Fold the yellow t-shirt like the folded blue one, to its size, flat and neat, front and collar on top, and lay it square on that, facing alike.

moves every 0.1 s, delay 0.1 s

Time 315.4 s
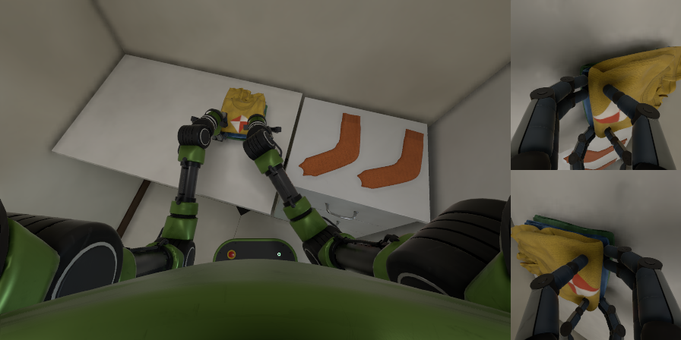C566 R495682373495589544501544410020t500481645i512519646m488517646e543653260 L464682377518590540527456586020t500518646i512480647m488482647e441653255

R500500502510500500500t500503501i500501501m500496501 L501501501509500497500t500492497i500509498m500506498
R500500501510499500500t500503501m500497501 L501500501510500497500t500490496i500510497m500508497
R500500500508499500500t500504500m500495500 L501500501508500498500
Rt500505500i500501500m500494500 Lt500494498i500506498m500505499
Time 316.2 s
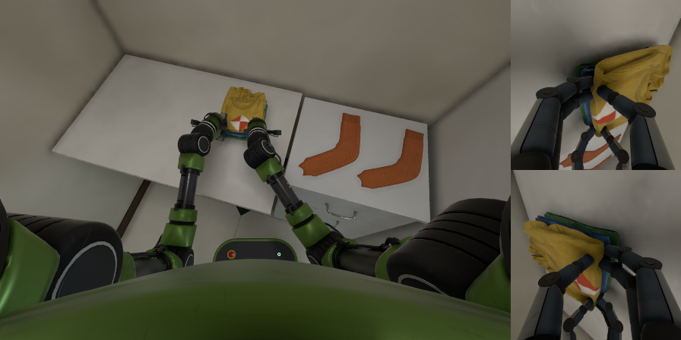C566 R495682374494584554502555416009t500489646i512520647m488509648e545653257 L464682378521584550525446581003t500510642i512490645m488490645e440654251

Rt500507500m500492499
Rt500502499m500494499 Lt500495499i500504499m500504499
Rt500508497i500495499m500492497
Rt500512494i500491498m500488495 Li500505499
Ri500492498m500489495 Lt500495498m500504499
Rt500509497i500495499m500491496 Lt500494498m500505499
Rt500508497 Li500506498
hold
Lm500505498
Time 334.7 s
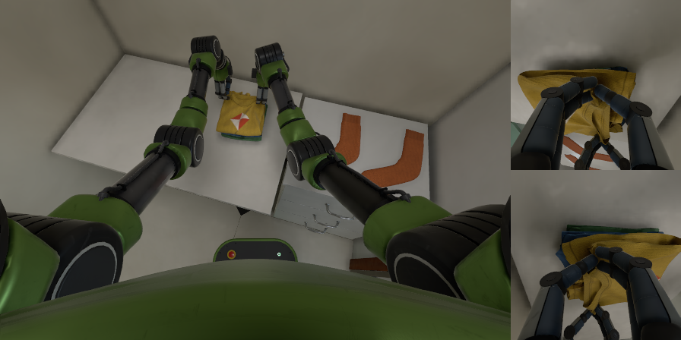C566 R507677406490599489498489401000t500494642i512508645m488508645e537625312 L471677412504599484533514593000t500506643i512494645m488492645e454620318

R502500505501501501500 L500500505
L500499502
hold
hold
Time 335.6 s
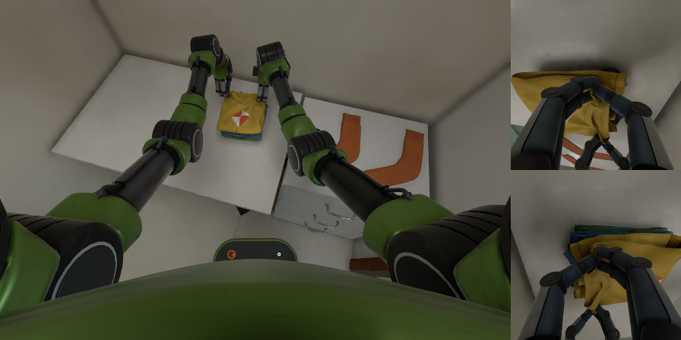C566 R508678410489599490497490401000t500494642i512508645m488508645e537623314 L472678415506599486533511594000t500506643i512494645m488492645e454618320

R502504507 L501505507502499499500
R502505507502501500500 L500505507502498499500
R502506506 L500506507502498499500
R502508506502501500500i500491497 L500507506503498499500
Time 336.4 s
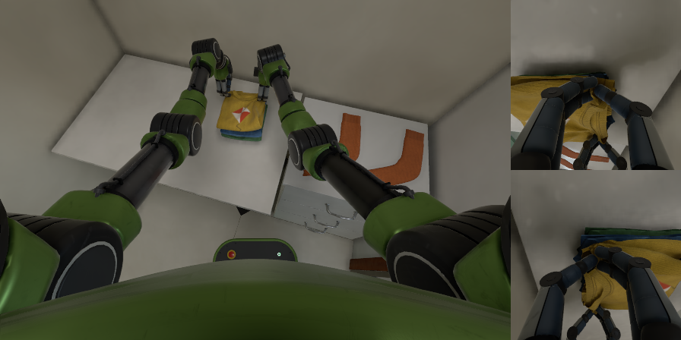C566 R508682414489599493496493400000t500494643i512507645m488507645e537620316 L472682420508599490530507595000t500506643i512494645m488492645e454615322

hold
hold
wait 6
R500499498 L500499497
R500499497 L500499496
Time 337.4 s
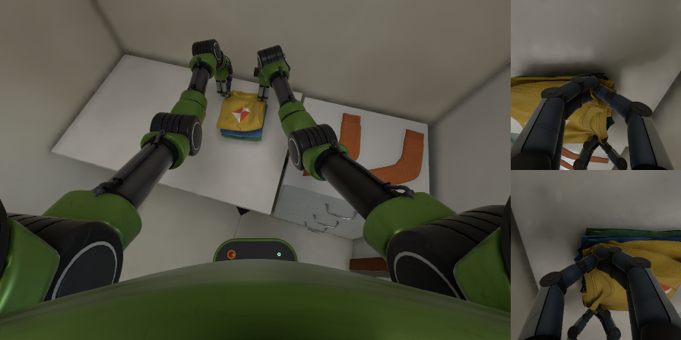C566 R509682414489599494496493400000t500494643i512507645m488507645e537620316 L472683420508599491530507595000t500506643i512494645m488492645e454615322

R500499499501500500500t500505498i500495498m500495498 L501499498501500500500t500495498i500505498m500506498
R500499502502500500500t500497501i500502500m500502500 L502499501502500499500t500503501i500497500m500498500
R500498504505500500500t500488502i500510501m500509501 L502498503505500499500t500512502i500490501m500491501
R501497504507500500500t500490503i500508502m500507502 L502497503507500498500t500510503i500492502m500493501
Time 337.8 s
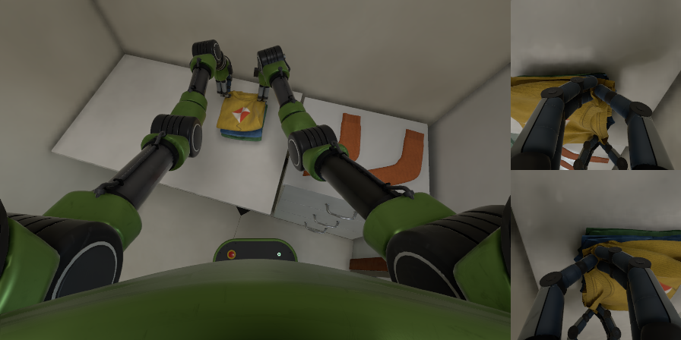C566 R508682414489599495496494400000t500492643i512508645m488509645e537621316 L472682420508599492530505595000t500508643i512492645m488491646e454616321

R501497503509500500500t500487502i500513501m500513502 L501496502508500497500t500515502i500488502m500488501
R500495502509500499500t500494501 L501495502509500497500t500506501i500494501m500494501
R500494501508500499500t500494500i500511500m500512500 L501494501508500497500t500505500i500493500m500494500
R500492500507500500500i500504500m500509500 L501492500507500498500
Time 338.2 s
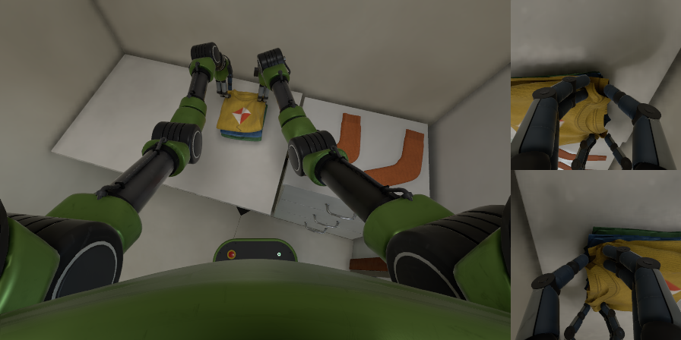C566 R509681416490599504496503400025t500479646i512521647m488521647e537625312 L472681421511599501530496595024t500522646i512481647m488480647e453622317

R501490499506500500500i500501500m500504500 L500489499505500499500
R501487498t500501500i500499500 L500486498503501499500i500499500m500499500
R500482496503499500500t500505499i500497499m500495499 L499481496502501499500i500501500m500501500
R500478494502498500500t500502500i500497500m500496500 L499477494502502499500t500499500i500501500m500501500
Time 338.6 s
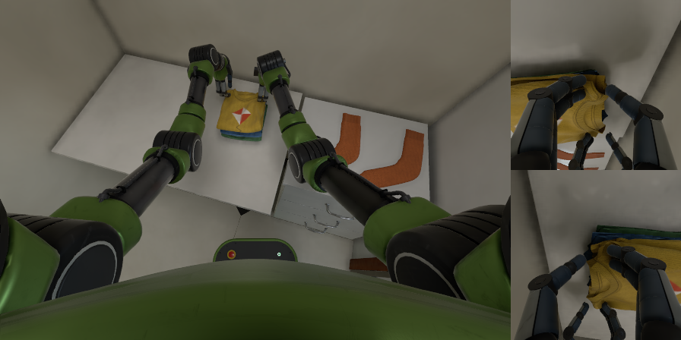C566 R509678416490599510496509401030t500478645i512524647m488526647e538628309 L472678422512599506530491595028t500523646i512478647m488478646e452625315

R499476490i500499500m500498500 L499476490t500495499i500503499m500503499
R498476486500498500500t500504499i500497499m500497499 L499478484500502500500t500498500i500502500m500502500
R497479479t500500501i500498500m500497500 L498480477499503500500t500496498i500504499m500503499
R497482474499499500500t500503499 L498483471499503501500t500500501i500501500m500501500
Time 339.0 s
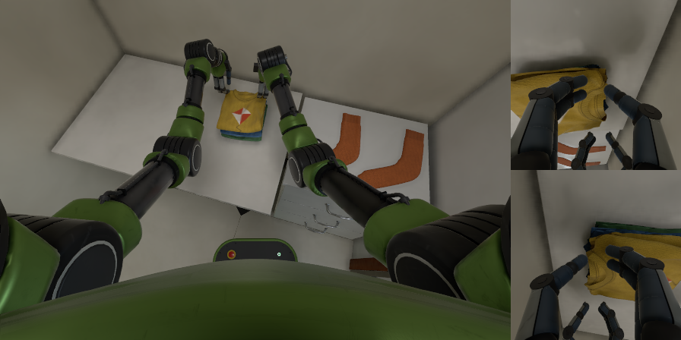C566 R508671413490599511498511401023t500481645i512521646m488522646e538631306 L472671419513599507532489594023t500520645i512480646m488480646e452628311

R496486470498499500500t500507498i500494499m500494499 L498488467498503501500t500497499i500502499m500502499
R496490469498499500500t500501500i500499500m500499500 L498491465t500501501i500500501m500500501
R496494469498499500500t500502499i500498499m500497499 L498494466t500497499i500503500m500502500
R496497469498499500500t500496502i500502501m500501501 L498496467498501500500t500501501i500500501m500501501
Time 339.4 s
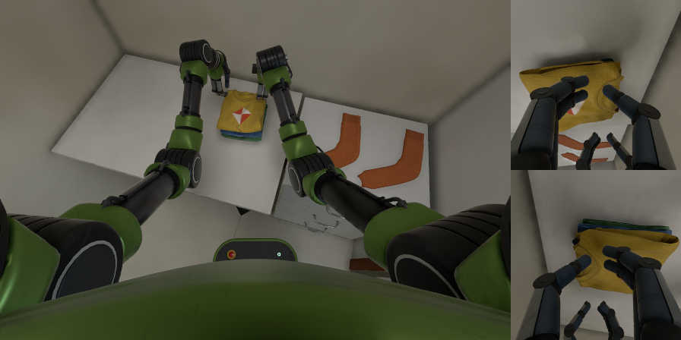C566 R507667404490599509499509400016t500484644i512517646m488518646e538635301 L471667409512599505535491593020t500519645i512482646m488482646e451635304

R496497469t500497501i500500501m500500501 L498498467t500497499i500502499m500502499
R496498469498499500500t500498501i500502501m500501501 L497498467498501501500t500501500i500499500m500499500
R497498468t500499500i500499500m500499500 L497499466t500501500m500500501
R496498467498499500500 L498498466498501501500i500499501m500500501
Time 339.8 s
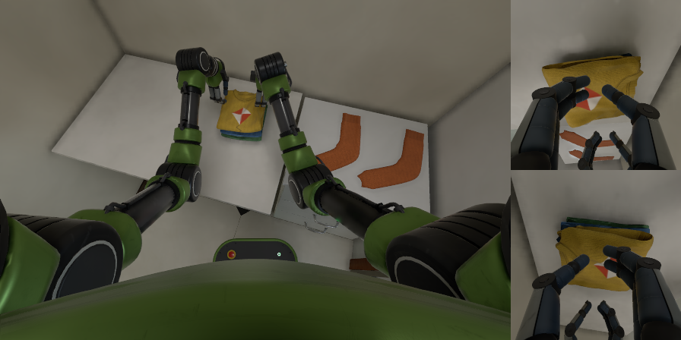C566 R506666396490599508500508400020t500482645i512518647m488519647e539639296 L470667400512599504536492593017t500517645i512484646m488483646e450639299

R496499467 L498499467
R497499468m500499500 L498499469
R498499473 L498500474
R498499479499500500500 L498499479
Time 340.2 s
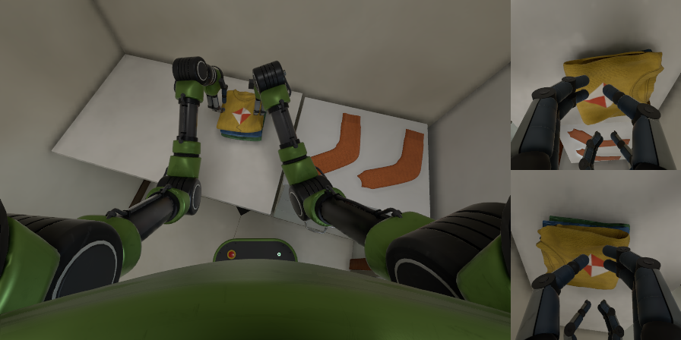C566 R504666386489599506500507400019t500482645i512518646m488518647e539643289 L470667390512599503536493593019t500519645i512482647m488483647e450644291

R499500487 L499499487499500500500
hold
hold
hold
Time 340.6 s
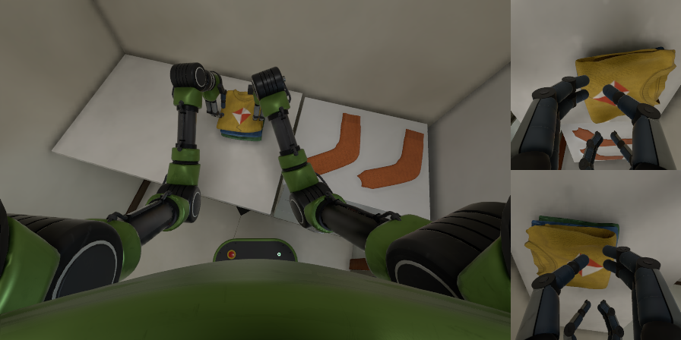C566 R504666381490599506500506400019t500482645i512518646m488517647e540645286 L469667385512599502536494593019t500519645i512482647m488483647e450646288

hold
R500502498499500500500 L501502499
R500506498 L502506500499500501500
R500511499498500499500 L503512501
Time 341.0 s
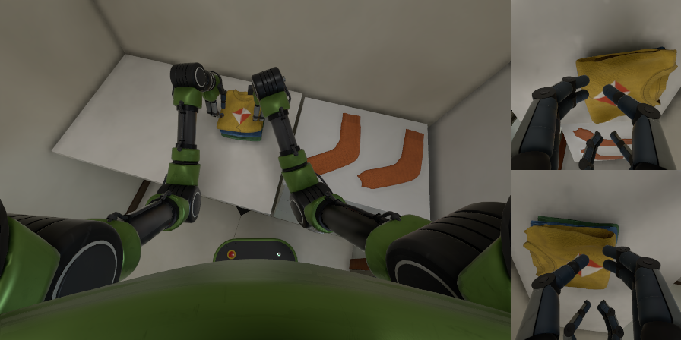C566 R504666381490599505500505400019t500482645i512518646m488517647e540645286 L469667384512599501536494593019t500519645i512482647m488483647e450646288

R499515499498500499500 L504517502498500502500
R499518499498500499500 L504519502
R499518498498500499500 L503519501499500502500
R500518498498500498500 L502518500499500502500
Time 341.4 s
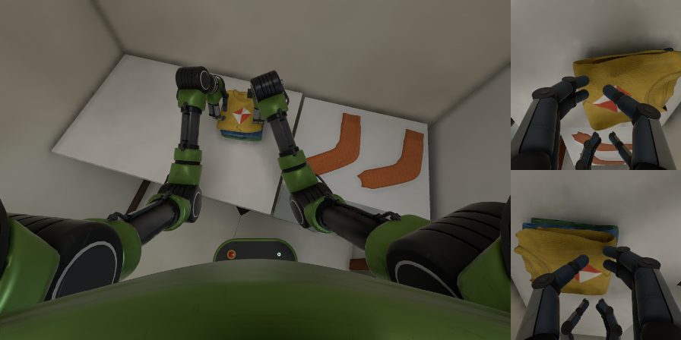C566 R503672381491600503501503400019t500482645i512518646m488517647e540645286 L470673385510600499536497593019t500519645i512482647m488483647e450646288

R500517497 L502517500499500502500
R500516498499500498500 L502515499
R500516498 L501514499500500502500
R500515498499500498500 L501513499
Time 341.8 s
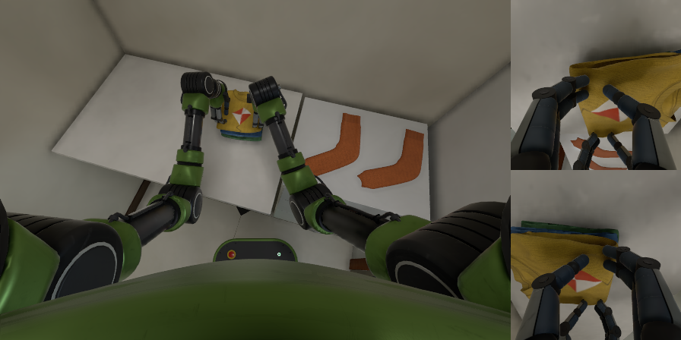C566 R503678380493600501501501400019t500482645i512518646m488517647e540645285 L471679385508600498537499593019t500519645i512482647m488483647e451646287

R501514498 L501512499500500501500
R501511498 L501510499
R500508498500500499500
R500505498 L500503499
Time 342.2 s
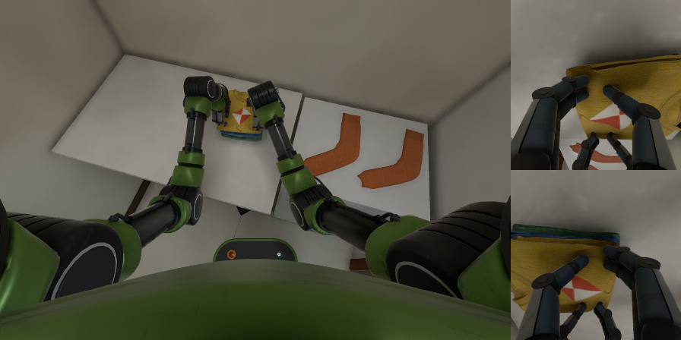C566 R504682380494600500501500400019t500482645i512518646m488517647e540646285 L471682386507600498537499593019t500519645i512482647m488483647e451646286

hold
L500501499
Lt500500501
hold
Lm500499500
Li500500499
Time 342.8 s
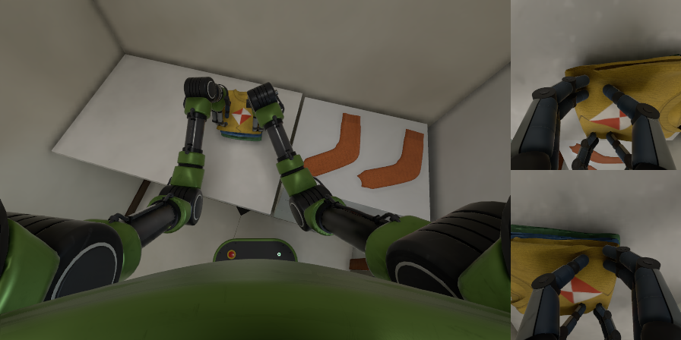C566 R503682380495600500501500400019t500481645i512518646m488517647e540646284 L471682386507600498537499593019t500518646i512483646m488483647e451646286

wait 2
R500501499
R500502498 L500501499
R500503497 Li500500501
R500503497 L500502499
R500503497
R501502498 L500501499
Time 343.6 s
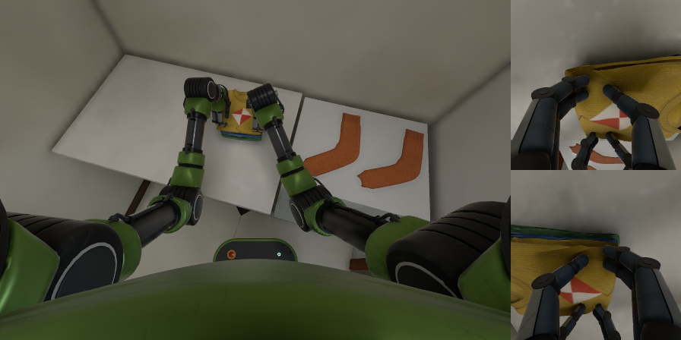C566 R503683379495600500501500400019t500481645i512518646m488517646e540646284 L471683386507600498537499593019t500518646i512483646m488483647e451646286

R501500498t500501500 L500498499t500500499
R501496499501499500500m500502501 L500495499
R501491498501499501500 L499490499
R502485498t500501501 L499485499501500499500
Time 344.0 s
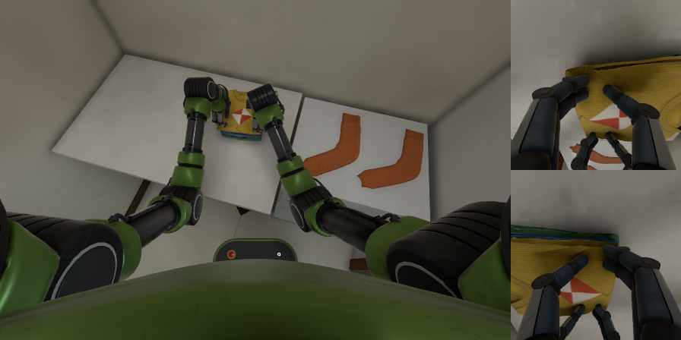C566 R503682379495600501501501400019t500481645i512517646m488517646e540646284 L470682386507600498537499593019t500518645i512483647m488483647e451646287

R502482498502500502500 L498481499502500498500
R502480499t500501500 L498480499t500500501
R502480499502500502500t500500499m500500499 L498480499501500498500
R502479499502500502500 L498480499501500498500
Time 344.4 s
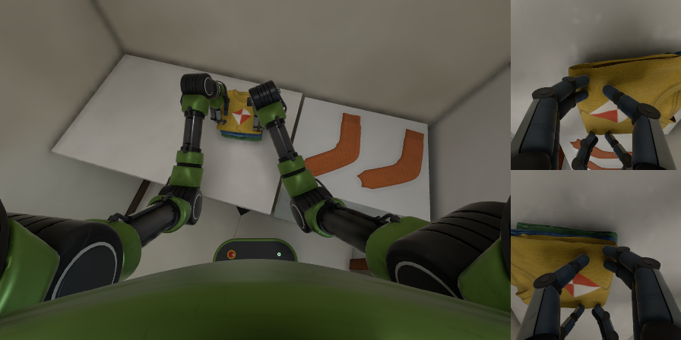C566 R504677379493600502501502400018t500482646i512517646m488518647e541646283 L470677385508600500537497593019t500518645i512483647m488482647e450646287

R502479499502500502500 L498480499501500498500
R502480499502500502500 L499481499501500498500
R501483499 L499483499
R501487498501500501500 L499487499501500499500
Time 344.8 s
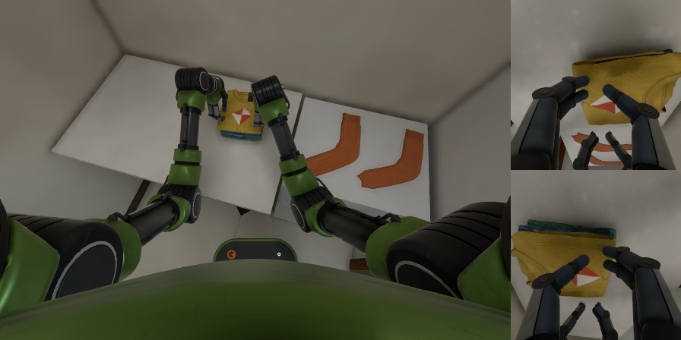C566 R504671379491599505501505400019t500482645i512517646m488518646e541646284 L469671385511599501536496593019t500518646i512483647m488482647e450646288

R501491499 L499491499
hold
hold
hold
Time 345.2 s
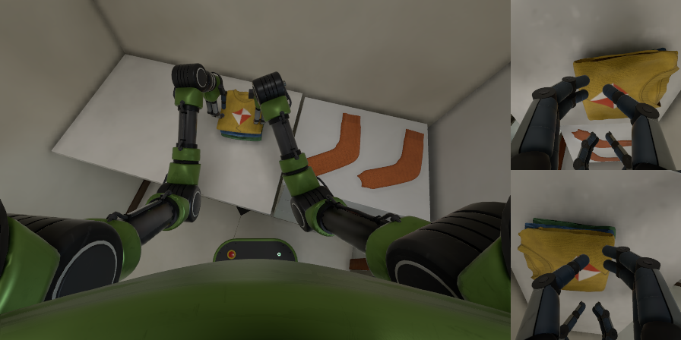C566 R505668379490599505501505400019t500482645i512517646m488518646e541646284 L469668385511599501536495593019t500518646i512483647m488482647e450645288

hold
R501498497t500499500i500501500 L499498498t500501500i500499500
R502497496t500496500i500503500m500503500 L498497496501500500500t500503500i500497500m500497500
R504495494501500500500 L496495494
R506493492t500495500i500504500m500505500 L494493492t500503500i500497500m500497500
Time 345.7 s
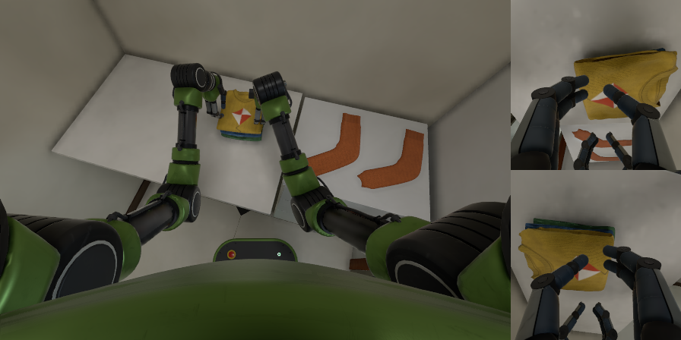C566 R505668378490599505501505400023t500479645i512519646m488519646e541646283 L468667385511599502536494593023t500521646i512481647m488481647e449646287

R507492489502499500500t500496500i500504500m500504500 L491491489501500499500t500504500i500496500m500496500
R509491487t500496500i500505500m500505500 L489490487501499499500
R510489486502499501500t500494500i500506500m500506500 L487489485502499499500t500507500i500493500m500493500
R511488484502499501500t500496500 L486488483t500503500i500497500m500497500
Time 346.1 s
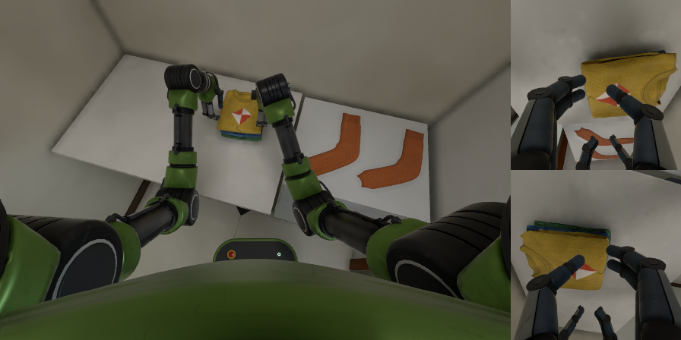C566 R507665375490599507502507400034t500474645i512525646m488525646e543648280 L465665381512599503536492593032t500525646i512476647m488476647e448647285

R512488483502499500500t500493500i500508500m500507500 L486488481502499500500t500508500i500491500m500491500
R513488482502499500500t500496500i500505500m500504500 L485489481502499500500t500503500i500497500m500497500
R513490482502499500500t500491500i500509500m500509500 L485489481502499499500t500510500i500490500m500490500
R513490482502499500500t500496500i500504500m500504500 L485490480502499499500t500503500i500497500m500497500
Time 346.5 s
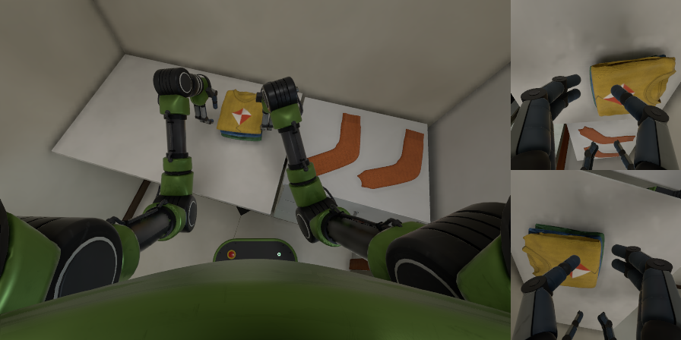C566 R511661370489599510503510401048t500467645i512532646m488532646e545650276 L460661376513599506535490593046t500532646i512469647m488469647e446649280

R513492481502499500500t500491500i500509500m500509500 L486491480t500510500i500490500m500490500
R514492481502498500500t500496500i500504500m500504500 L486492479502499500500t500503500i500497500m500497500
R514492481t500490500i500510500m500510500 L486492479t500510500i500490500m500490500
R514492481502499500500t500497500i500504500m500504500 L485492479502499499500t500503500i500496500m500496500
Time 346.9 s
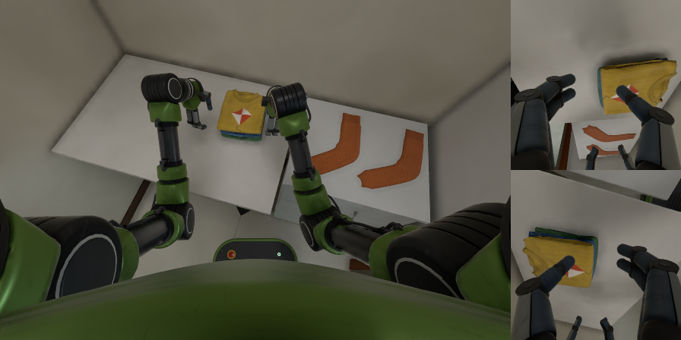C566 R516659364489599512505512401064t500459645i512540647m488539646e547652271 L456658370513599508534488593061t500540646i512462647m488462647e445651275

R514492481502499500500t500490500i500510500m500510500 L485492479t500510500i500489500m500489500
R513493481502499500500t500497500i500504500m500504500 L485492478502499499500t500504499i500496499m500496499
R513493480502499500500t500489500i500510500m500511500 L486493478t500511499i500489499m500489499
R514493480502499500500t500496500i500504500m500504500 L486493478502499499500t500505500i500495500m500495500
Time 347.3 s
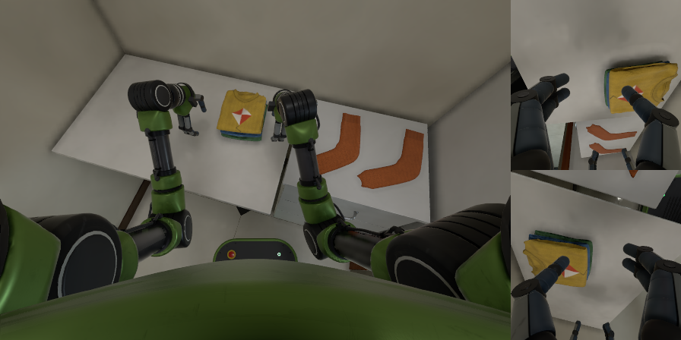C566 R520656358489598514506515401080t500451646i512548647m488548646e550653266 L451656363514598511533485593078t500548646i512453647m488453646e444652270

R514494480502499500500t500489500i500511500m500511500 L486494478t500511500i500488500m500488500
R514494480502498500500t500496500i500504500m500504500 L486494477502499500500t500503500i500497500m500497500
R514495480t500490500i500511500m500511500 L486494477502499500500t500510500i500490500m500490500
R514495480502499500500t500496500i500504500m500504500 L486495477502499500500t500505500i500495500m500495500
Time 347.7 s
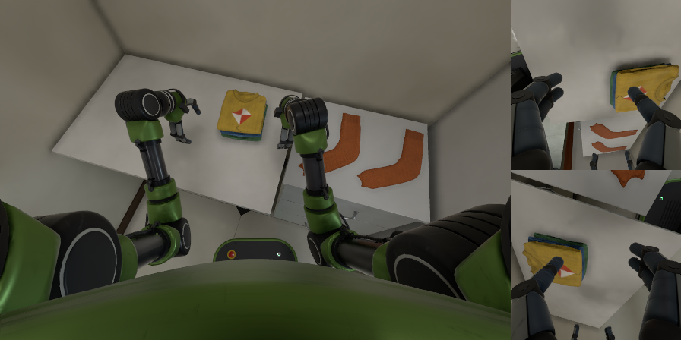C566 R518653354488598516508517402098t500442646i512557647m488557647e546652262 L440652358515598513531483594096t500557646i512444647m488444647e437652266

R515495480502499500500t500490500i500510500m500510500 L485495477502499499500t500511500i500489500m500489500
R515496480502499500500t500495500i500505500m500505500 L486496477t500504500i500495500m500496500
R514496481502499500500t500491500i500509500m500509500 L487496477502499499500t500509500i500491500m500491500
R512497482502499500500t500496500i500504500m500504500 L488497479t500505500i500495500m500495500
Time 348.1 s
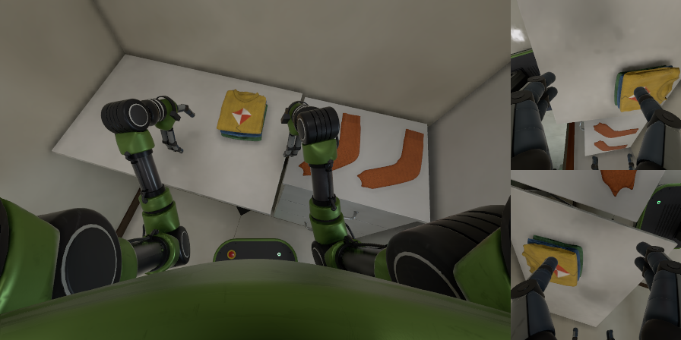C566 R522651348488598518509519402117t500432646i512567647m488567647e549653255 L435651351516598515530481593116t500567646i512434647m488434647e437653260

R510497484t500494500i500506500m500506500 L490498482t500507500i500493500m500493500
R509498486501499500500t500495500i500504500m500504500 L492498485501500500500m500496500
R507499489i500504500m500504500 L494499488t500504500i500497500m500496500
R506500492 L495499490501499500500
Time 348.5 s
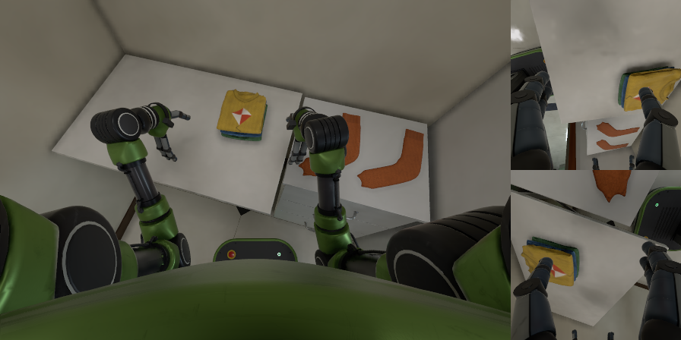C566 R525651344488597519510520403126t500425646i512573647m488573647e550654251 L432651347516597517530479593126t500574646i512427647m488427647e438653256

R504500495
hold
R501499498 L499500498500500500500
hold
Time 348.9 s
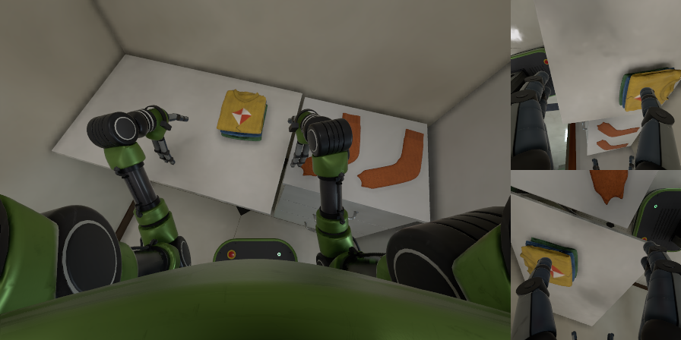C566 R526651343488597519510520403126t500425646i512574647m488574647e551654249 L432650345516597517529479593126t500576646i512426647m488425647e438653255

R500499499501500500500
hold
hold
hold
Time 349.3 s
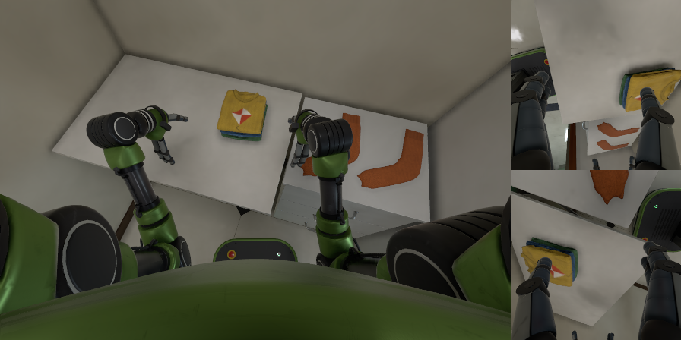C566 R526651343488597520510521403126t500425646i512574647m488574647e551654249 L431651345516597517529479593126t500576646i512426647m488426647e438653254

hold
hold
hold
hold
